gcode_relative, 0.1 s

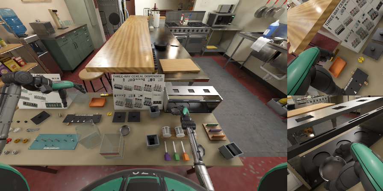R 538 -260 857, 61 38 -70, 59 -81 8, 66, tips 16 6 125, 24 87 126, 7 86 125, -10 42 56, -22 42 51. L 455 387 1091, 1 1 -100, -90 43 0, 96, tips 15 12 123, 21 -106 124, 4 -106 125, -13 -107 122, -28 -104 102. Base. Head 0 45. Camera 84 1 1484, 70 0 -71, 0 -100 0

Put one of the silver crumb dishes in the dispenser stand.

T1 G91 G1 X1.7 Y0.1 Z-0.5 A0.0 B0.0 C0.0 S50.8
